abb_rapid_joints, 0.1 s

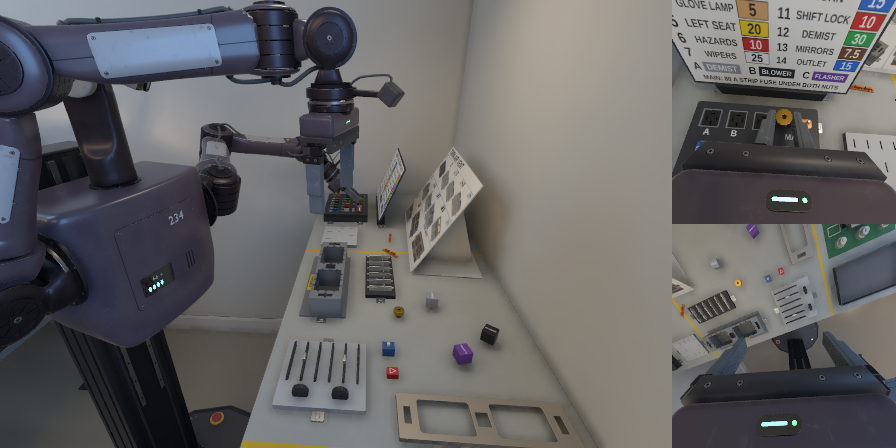R joints 166 -13 -139 70 -21 91 -159, 437 79 355, 0 0 -100, 0 -100 0, 110. L joints 71 134 -89 90 -29 27 82, 251 761 75, 70 21 -69, 29 -96 -1, 23. Torso joints 623. Base. Camera 629 -380 536, -34 84 -43, 93 37 -2
T_ROB_R: MoveAbsJ [165.8,-13.1,-139.0,70.0,-21.4,90.8,-158.8], vmax, fine, tool0;
T_ROB_R: g_MoveTo 110.0;
T_ROB_L: MoveAbsJ [71.2,133.6,-89.0,89.8,-29.3,27.1,81.6], vmax, fine, tool0;
T_ROB_L: g_MoveTo 23.1;
Set_torso [623.0];
Set_base [0.0,0.0,0.0];

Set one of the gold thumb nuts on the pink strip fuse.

T_ROB_R: MoveAbsJ [165.7,-13.1,-139.1,69.9,-21.4,90.9,-158.8], vmax, fine, tool0;
T_ROB_L: MoveAbsJ [71.1,133.5,-88.9,90.1,-29.5,26.7,81.8], vmax, fine, tool0;
T_ROB_L: g_MoveTo 0.0;
Set_base [0.1,-0.1,0.0];
